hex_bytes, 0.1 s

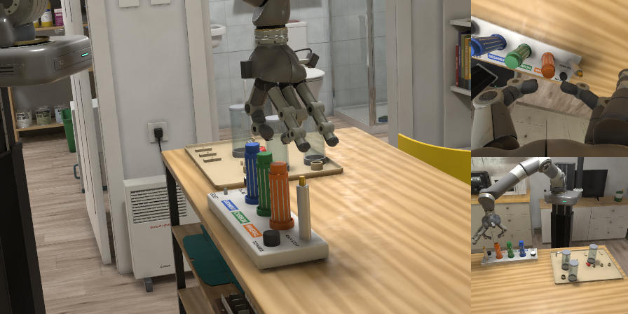R 53 335 1405, -1 100 -4, 52 -3 -85, 39, tips 0 -32 158, 30 124 157, 0 30 160, -30 124 157. Base. Camera 534, -2 25 97, 100 7 0

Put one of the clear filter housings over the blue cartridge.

800800800800800800B7A8007D383D8007E481A80083C8398007E581B800800800
